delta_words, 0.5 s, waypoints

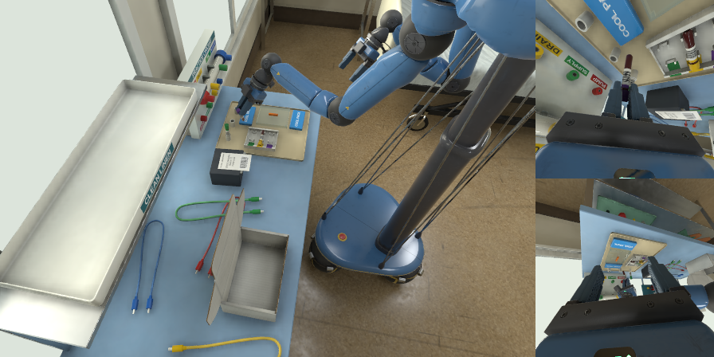R 319 804 1087, -56 80 -21, 35 0 -94, 78. L -101 904 976, -53 83 -18, 53 15 -84, 15. Base. Camera 1860, 0 81 58, 100 -1 0

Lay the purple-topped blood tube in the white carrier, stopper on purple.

L right 49 down 15 near 39 tipaway 24 ccw 16 tipright 20 close 3 B500500500
